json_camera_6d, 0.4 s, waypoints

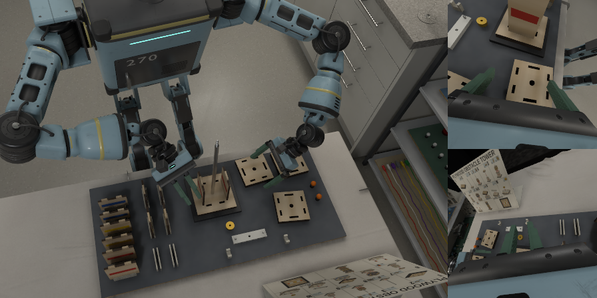R -85 131 1101, 51 83 22, -84 54 -10, 22. L 125 73 1369, -71 55 44, -34 -81 48, 110. Base. Camera 1250, 7 -53 -84
{"right": {"position": [-0.085, 0.131, 1.101], "rotation": [0.204, 0.136, -0.969, -0.838, 0.536, -0.101], "gripper": 0.022}, "left": {"position": [0.125, 0.073, 1.369], "rotation": [-0.622, -0.192, -0.759, -0.336, -0.811, 0.480], "gripper": 0.110}, "base": [0.000, 0.000, 0.000]}

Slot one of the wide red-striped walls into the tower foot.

{"right": {"position": [-0.066, 0.175, 1.063], "rotation": [0.287, -0.066, -0.956, -0.604, 0.761, -0.234], "gripper": 0.022}, "left": {"position": [0.125, 0.073, 1.369], "rotation": [-0.622, -0.192, -0.759, -0.336, -0.811, 0.480], "gripper": 0.110}, "base": [0.000, 0.000, 0.000]}
